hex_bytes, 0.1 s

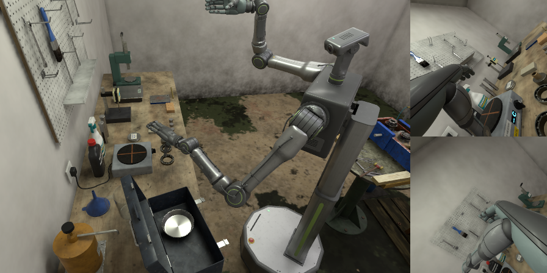R 76 298 1438, -71 4 -70, -70 -2 71, 114, tips 18 -13 147, 25 124 148, 5 125 149, -15 125 145, -33 123 122. L -219 933 1112, -64 73 25, 46 62 -64, 114, tips 18 34 134, 25 -145 134, 4 -146 134, -15 -146 130, -34 -141 108. Camera 1125, 3 62 78, 100 -5 0

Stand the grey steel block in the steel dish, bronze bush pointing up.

8008007FF80080080000080080080080080080080080080080080080080080080090778A89277B81472A000800800800800800800800800800800800800800800800
